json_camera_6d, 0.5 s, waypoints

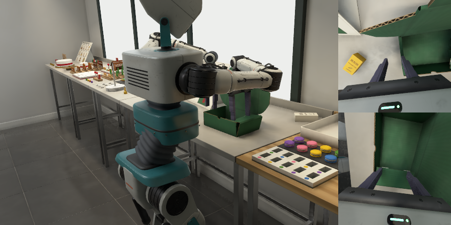R 348 14 1542, 10 96 26, 82 -22 52, 89. L 227 -39 1713, 4 94 34, 56 26 -78, 49. Base. Camera 582, -6 -95 -30
{"right": {"position": [0.348, 0.014, 1.542], "rotation": [-0.561, -0.161, 0.812, 0.822, -0.222, 0.524], "gripper": 0.089}, "left": {"position": [0.227, -0.039, 1.713], "rotation": [0.825, -0.222, 0.520, 0.564, 0.258, -0.785], "gripper": 0.049}, "base": [0.000, 0.000, 0.000]}

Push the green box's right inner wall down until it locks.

{"right": {"position": [0.349, 0.020, 1.552], "rotation": [-0.559, -0.133, 0.818, 0.823, -0.213, 0.527], "gripper": 0.089}, "left": {"position": [0.230, -0.037, 1.717], "rotation": [0.824, -0.221, 0.521, 0.565, 0.260, -0.783], "gripper": 0.050}, "base": [0.000, 0.000, 0.000]}
